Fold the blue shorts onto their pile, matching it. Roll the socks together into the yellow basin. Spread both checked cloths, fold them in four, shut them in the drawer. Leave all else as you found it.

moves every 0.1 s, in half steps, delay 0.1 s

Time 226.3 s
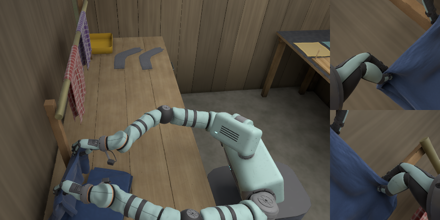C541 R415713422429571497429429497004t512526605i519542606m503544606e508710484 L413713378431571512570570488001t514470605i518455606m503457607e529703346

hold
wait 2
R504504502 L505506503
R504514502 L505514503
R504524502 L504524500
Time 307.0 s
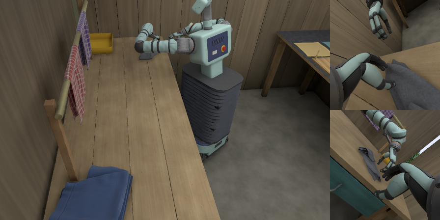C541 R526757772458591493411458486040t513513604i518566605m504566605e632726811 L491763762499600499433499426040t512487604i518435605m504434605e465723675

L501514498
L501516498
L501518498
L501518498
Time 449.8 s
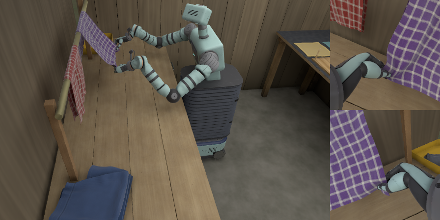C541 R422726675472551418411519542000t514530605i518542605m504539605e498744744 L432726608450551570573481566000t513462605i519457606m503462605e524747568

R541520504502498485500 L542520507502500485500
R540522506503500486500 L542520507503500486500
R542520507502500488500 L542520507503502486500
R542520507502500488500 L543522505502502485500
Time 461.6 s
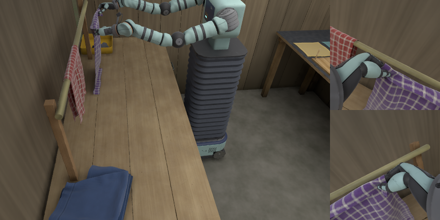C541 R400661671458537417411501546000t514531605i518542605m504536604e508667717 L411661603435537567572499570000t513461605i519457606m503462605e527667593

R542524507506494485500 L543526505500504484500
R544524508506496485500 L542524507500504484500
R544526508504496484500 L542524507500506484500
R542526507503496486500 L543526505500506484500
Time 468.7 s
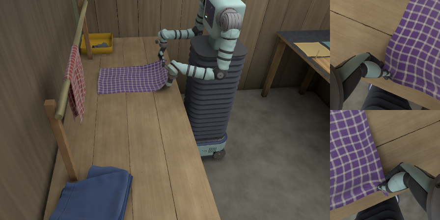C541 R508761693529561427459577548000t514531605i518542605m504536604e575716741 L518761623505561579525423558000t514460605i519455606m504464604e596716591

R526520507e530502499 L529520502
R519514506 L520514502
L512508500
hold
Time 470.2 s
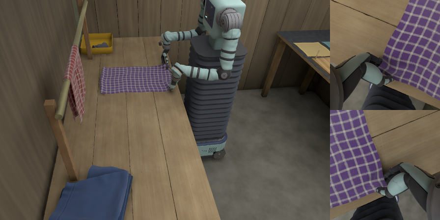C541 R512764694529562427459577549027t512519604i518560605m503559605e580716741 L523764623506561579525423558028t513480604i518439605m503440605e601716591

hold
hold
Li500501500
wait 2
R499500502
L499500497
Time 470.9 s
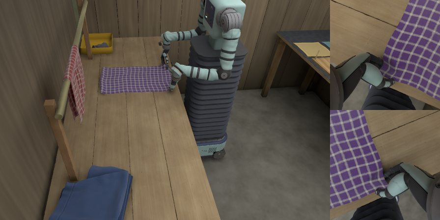C541 R512764694529562427459577549029t512518604i518560605m503560605e580716741 L523764623506561579525423558029t513481604i518440605m504440605e601716591

hold
hold
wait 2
R499500502
L498500499
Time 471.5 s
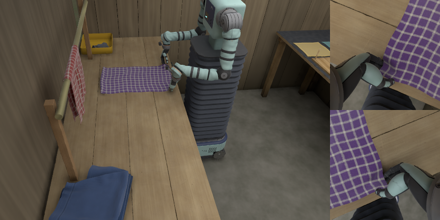C541 R512764694529562427459577549029t512518604i518560605m503560605e579716741 L523764623506561579525423558029t513481604i518440605m504440605e600716591

hold
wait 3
R500502500
L500502500
hold
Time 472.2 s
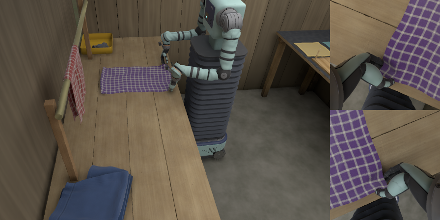C541 R512764694529562427459577549029t512518604i518560605m503560605e579716741 L522764623506561579525423558029t513481604i518440605m504440605e600716591

hold
hold
R498500508 L500500491
R498500517 L503500481
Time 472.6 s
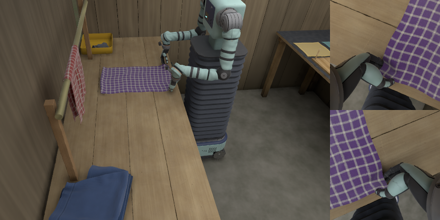C541 R511764695529562427459577549029t512518604i518560605m503560605e579716741 L522764622506561579525423558029t513481604i518440605m504440605e600716591

R496500528 L504500472
R495500534 L505498466
R495498538499500502500 L507496463
R496494537 L507494463499500502500
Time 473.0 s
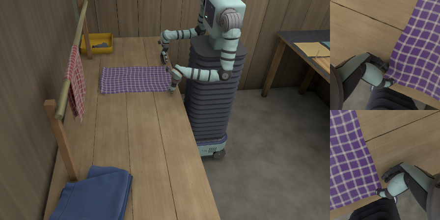C541 R510764702529561426458577548029t512518604i518560605m503560605e579715745 L523764615506561579525423558029t513481604i518440605m504440605e601715587

R492486535499500502500 L504488463498500504500
R491480534500500504500 L502480467500500504500
R491476525499500506500 L498476474500500504500
R493474517499500506500 L496476482499500506500
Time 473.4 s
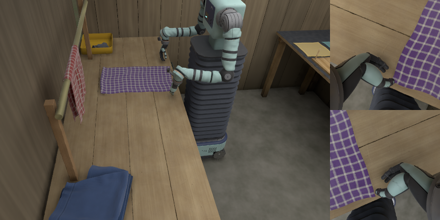C541 R508760709527562426456576548029t512518604i518560605m503560605e580714750 L524760608504562578528424559029t513481604i518440605m504440605e603714583

R492474510499500506500 L495474488499500506500
R490474506499500506500 L493474492499500506500e503500499
R488472505499500506500 L490472492500500509500
R489470503498500508500 L489470494500500509500
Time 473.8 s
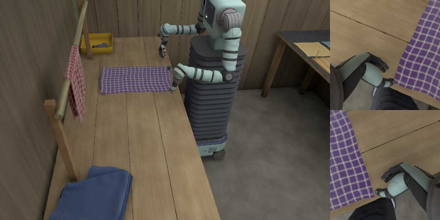C541 R506754711524563426452574547029t512518604i518560605m503560605e579713752 L522754606500563578532426560029t513481604i518440605m504440605e604714582

R487468502498500508500 L488468493499500506500
R486468501498500508500 L485466494499500506500
R482466499498500508500 L483466493498500508500
R482462499499500506500 L482464495498500508500
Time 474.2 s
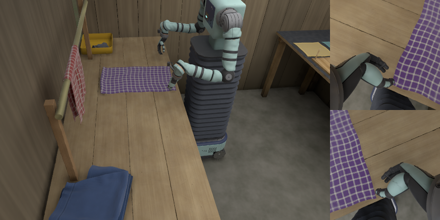C541 R503747711520563425448572546029t512518604i518560605m503560605e578712753 L518746604497564577536429561029t513481604i518440605m504440605e603713580

R480462498501500507500e484498500 L481462497501500507500
R480462498500500509500 L481462497501500507500
R483468498499500506500 L484468496499502506500
R488476498498500504500 L488476498500500504500
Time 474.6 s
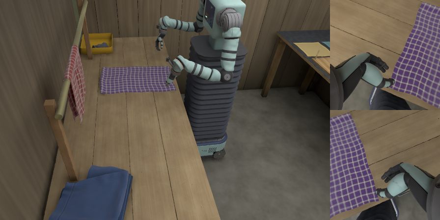C541 R498739711516564425444569546029t512518604i518560605m503560605e574712754 L514738604494564577540431561029t513481604i518440605m504440605e599712577

R494488499 L494488499
hold
R502500501
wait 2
L500500500 B500505500
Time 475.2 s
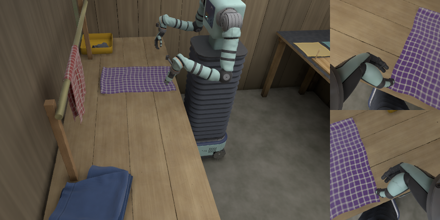C541 R498737711516563424444569546029t512518604i518560605m503560605e574711755 L514737603493564577540431561029t513481604i518440605m504440605e599712577

B500512500
B500521500
B500530500
B500538500
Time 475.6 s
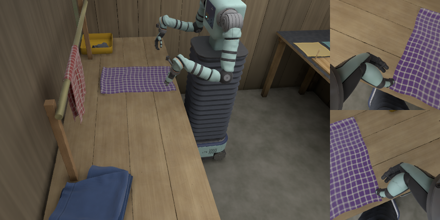C541 R499737705516563424444569546029t512518604i518560605m503560605e575711746 L514737598493564577540432561029t513481604i518440605m504440605e600712568

B500545500
B500551500
B500557499
B500561499
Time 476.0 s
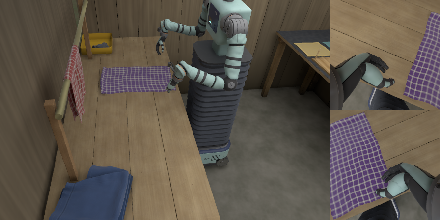C541 R502737684516563424444569546029t512518604i518560605m503560605e578711724 L518737577493564577540431561029t513481604i518440605m504440605e603712547

B500565500
B499567500
B499569500
B500570500
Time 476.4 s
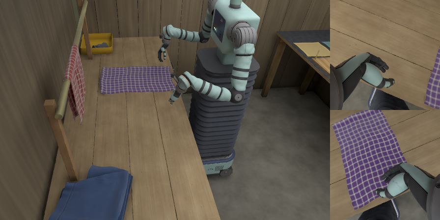C541 R506737655516563424444569546029t512518604i518560605m503560605e583711695 L522737548493564577540431561029t513481604i518440605m504440605e608712518

B500569499
B500566499
B500563500
B500559500
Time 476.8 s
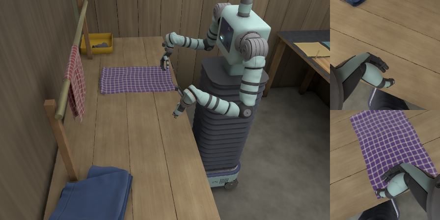C541 R511737625516564424444569546029t512518604i518560605m503560605e588711666 L527737518493563577540431560029t513481604i518440605m504440605e612712489

B500554500
B500548500
B500541500
B500534499
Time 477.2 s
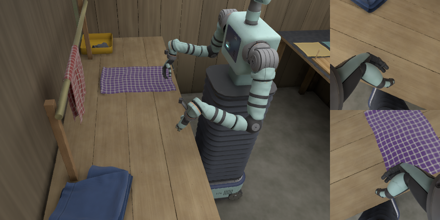C541 R515737603516564424444569546029t512518604i518560605m503560605e591711645 L530737495493563577540431560029t513481604i518440605m504440605e615712467

B500526499
B500517500
B500508500
hold
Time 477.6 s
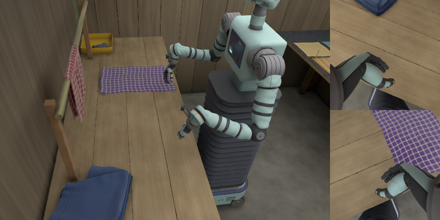C541 R516737593516564425444569546029t512518604i518560605m503560605e592711637 L531737485493563577540431560029t513481604i518440605m504440605e616712459

hold
hold
hold
hold
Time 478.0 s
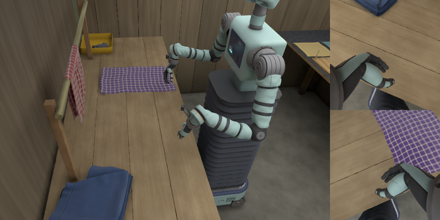C541 R516737594516563424444569546029t512518604i518560605m503560605e592711637 L531737487493564577540431561029t513481604i518440605m504440605e616712459

R489490494499500506500 L490490492499500506500
R474478493498500512500 L477478487498500512500
R459468491497500521500 L462468481497500521500
R448460487496500528500 L450462475496500528500
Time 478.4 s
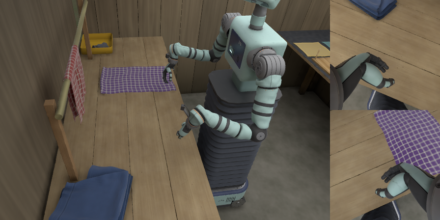C541 R512734592511564424440566545029t512518604i518560605m503560605e590711636 L528734484489564576545435561029t513481604i518440605m504440605e615712458

R442456484495500529500 L444458474495500529500
R441456483495500529500 L444458474496498528500
R439458487495500529500 L443458475495498529500
R438458488495500529500 L443460480495500529500
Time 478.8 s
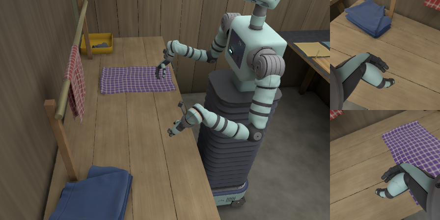C541 R499724589498562422427552543029t512518604i518560605m503560605e583711633 L515724478476562574557448563029t513481604i518440605m504440605e609711458

R438458488495502529500 L440460481495500529500
R437460490497502530500 L438460480497498530500
R437462490498500529500 L437462481498498529500
R434462491496500528500 L436462483496500528500
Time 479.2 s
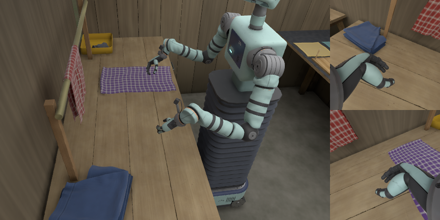C541 R484715587485558420417536542029t512519604i518560605m503560605e576710629 L501715474462558572567463564029t513481604i518440605m504440605e602710458

R431462492493502528500 L435462485495500529500
R432464495493502528500e465492476 L433464486495498529500
R432464495495500529500 L431466485496498528500
R429464495495500529500 L431466485496498528500
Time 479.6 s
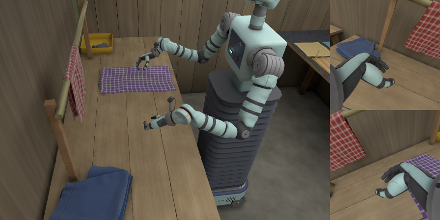C541 R468707585474551418411520541029t512519604i518560605m503560605e567708625 L485707470451551571573480565029t513481604i518440605m504440605e592707459

R427466496496502528500 L430466486495498529500
R429468497496502528500 L430468486496500528500
R442474498496502523500 L442474489496500523500
R460482498498502517500 L458482493498498517500
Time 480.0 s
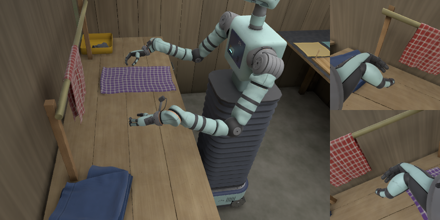C541 R452699584464542417409502540029t512519604i518560605m503560605e558703623 L470699467442542569576498565029t513481604i518440605m504440605e583703459

R481490501 L480490498500498509500
hold
hold
R503500499
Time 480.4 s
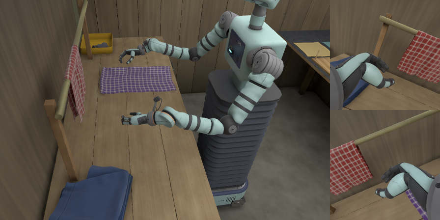C541 R448697584462540417409498541029t512519604i518560605m503560605e556702622 L465698467439540569575502566029t513481604i518440605m504440605e581702459

hold
hold
hold
L502498501
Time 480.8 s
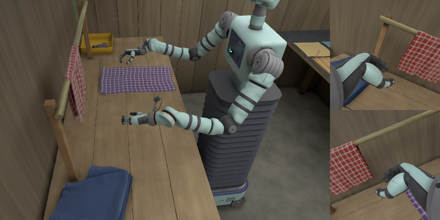C541 R448697584461540417409498541029t512519604i518560605m503560605e556702622 L465698467439540569575502566029t513481604i518440605m504440605e581702459

R502498501499500502500e497508501 Le496508503
R502498501e497512501 L503498499
Re495516502 Le496516500
Re493516501 Le495516497
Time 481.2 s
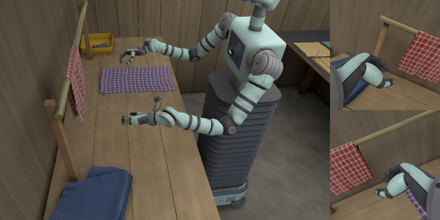C541 R448697584461539417409497541029t512519604i518560605m503560605e556704622 L465697467439540569575502566029t513481604i518440605m504440605e580704460

Re493520501 Le495520497
R503496499e490522501 Le493522496
Re489524503 L502496501e491524495
Re487526502 Le489526494
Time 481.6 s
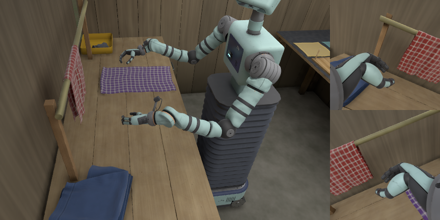C541 R448697584461539417409498541029t512519604i518560605m503560605e554709623 L465698467439540569575502566029t513481604i518440605m504440605e578709459

Re487528502 Le488528493
Re485530503 Le488530493
Re483530502 Le486530492
Re482530504 Le484530491
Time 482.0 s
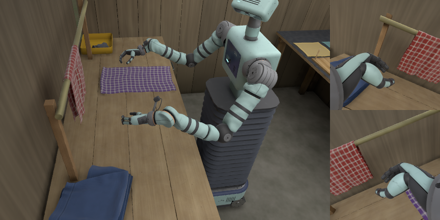C541 R448697584461539417409498541029t512519604i518560605m503560605e551716623 L465698467439540569575502566029t513481604i518440605m504440605e576715457

Re481530505 Le482532490
R504496500e479532505 Le483532489
Re477532504 L502496501e481530489
Re477530504 Le481530489
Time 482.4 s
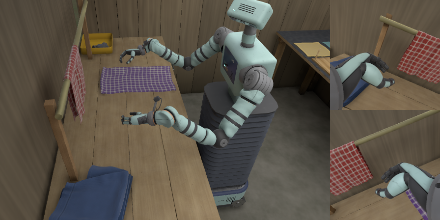C541 R448697584461539417409498541029t512519604i518560605m503560605e547723624 L465697467439540569575502566029t513481604i518440605m504440605e572722455

Re475528504 Le479530488
Re475528504 Le479530488
Re473528503 Le477528487
Re472528505 Le477528487
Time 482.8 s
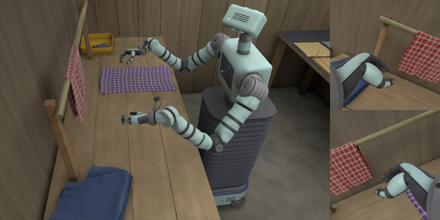C541 R448697584461539417409498541029t512519604i518560605m503560605e541729625 L465697467439539569575502566029t513481604i518440605m504440605e567729453

Re472528505 Le475528486
Re470526504 Le475526486
Re470524504 Le475526486
Re469524506 Le474524485
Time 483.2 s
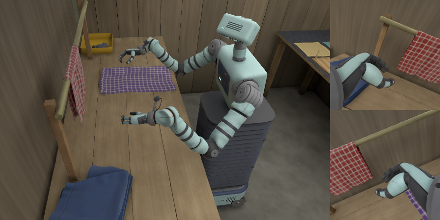C541 R448697584461539417409498541029t512519604i518560605m503560605e535735626 L465697467439539569575502566029t513481604i518440605m504440605e562735449

Re469524506 Le472524485
Re468524505 Le472524485
R502500501e468522505 Le471524486
Re467522507 Le471522486
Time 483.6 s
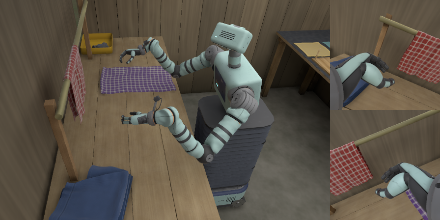C541 R448697584461539417409498541029t512519604i518560605m503560605e528740628 L465697467439539569575502566029t513481604i518440605m504440605e556740446

Re468520505 Le472520485
R503500499e472516505 L502500501e475516486
R503500499e477512504 Le480514491
Re483510502 Le484512491
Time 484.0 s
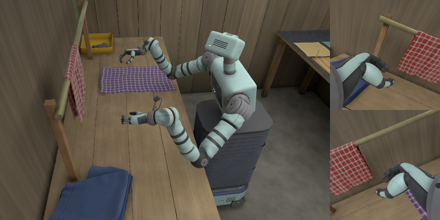C541 R448697584461539417409498541029t512519604i518560605m503560605e522744629 L465697467439539569575502566029t513481604i518440605m504440605e550743443

Re485510503 Le488510493
R502502501 L503502499
R502504501e491508500 Le492508498
R503504499e491506500 L502504501
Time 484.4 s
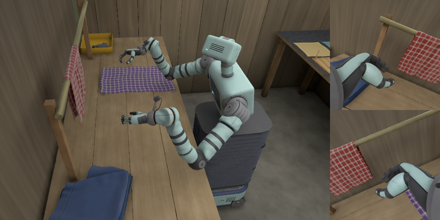C541 R448697584461539417409497541029t512519604i518560605m503560605e519745630 L466697467439539569575502566029t513481604i518440605m504440605e548745442

Re493506501
L500500500
R504500502
hold
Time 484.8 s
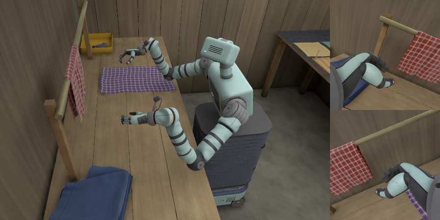C541 R448697584461539417409498541029t512519604i518560605m503560605e518746630 L465697467439539569575502566029t513481604i518440605m504440605e547745442

hold
hold
R486506497 L487504499499500502500
R470508492500500504500 L471508498498500504500
